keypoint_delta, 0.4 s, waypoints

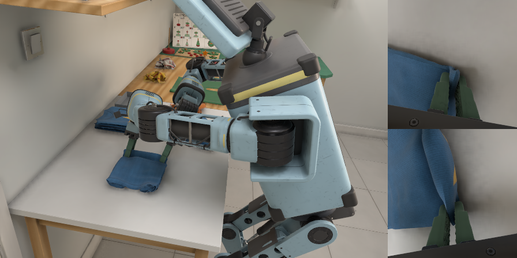R -60 670 951, -36 86 -35, 15 43 89, 9. L -195 670 970, -24 89 -39, 14 43 89, 11. Base. Camera 691, 4 49 87, 100 -9 0

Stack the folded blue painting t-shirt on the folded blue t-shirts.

R499495498503505508502500500 L499496498500499498501504507
